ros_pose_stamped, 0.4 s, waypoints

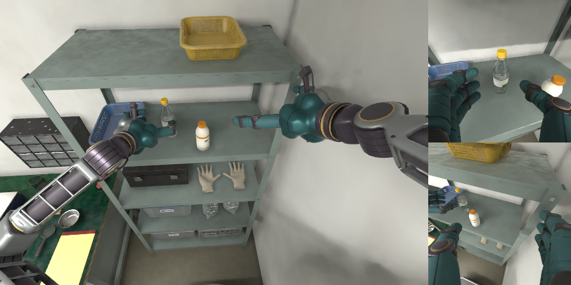R 587 -230 1707, 83 24 -50, 32 -95 7, 202, tips 0 -119 232, 37 116 235, 0 116 235, -37 116 235. L 754 197 1536, 89 -23 -40, -25 -97 1, 109, tips 0 70 232, 37 -67 234, 0 -67 235, -37 -67 234. Camera 55 -4 2124, 69 -5 -72, -7 -100 0
right_pose: {position: {x: 0.5866, y: -0.2304, z: 1.7073}, orientation: {x: -0.851, y: -0.157, z: -0.498, w: 0.052}}
right_gripper: {position: 0.2017}
right_thumb: {thumb_x: 0.0000, thumb_y: -0.1190, thumb_z: 0.2321}
right_index: {index_x: 0.0368, index_y: 0.1163, index_z: 0.2347}
right_middle: {middle_x: 0.0000, middle_y: 0.1163, middle_z: 0.2347}
right_ring: {ring_x: -0.0368, ring_y: 0.1163, ring_z: 0.2347}
left_pose: {position: {x: 0.7539, y: 0.1967, z: 1.5362}, orientation: {x: 0.831, y: -0.103, z: 0.542, w: 0.072}}
left_gripper: {position: 0.1089}
left_thumb: {thumb_x: 0.0000, thumb_y: 0.0699, thumb_z: 0.2319}
left_index: {index_x: 0.0368, index_y: -0.0675, index_z: 0.2343}
left_middle: {middle_x: 0.0000, middle_y: -0.0672, middle_z: 0.2348}
left_ring: {ring_x: -0.0368, ring_y: -0.0674, ring_z: 0.2345}

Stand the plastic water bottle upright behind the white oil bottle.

right_pose: {position: {x: 0.5861, y: -0.2300, z: 1.7075}, orientation: {x: -0.851, y: -0.157, z: -0.498, w: 0.052}}
left_pose: {position: {x: 0.7749, y: 0.1876, z: 1.5238}, orientation: {x: 0.851, y: -0.105, z: 0.510, w: 0.068}}
left_gripper: {position: 0.1039}
left_thumb: {thumb_x: 0.0000, thumb_y: 0.0670, thumb_z: 0.2319}
left_index: {index_x: 0.0369, index_y: -0.0650, index_z: 0.2343}
left_middle: {middle_x: 0.0000, middle_y: -0.0659, middle_z: 0.2348}
left_ring: {ring_x: -0.0369, ring_y: -0.0649, ring_z: 0.2345}
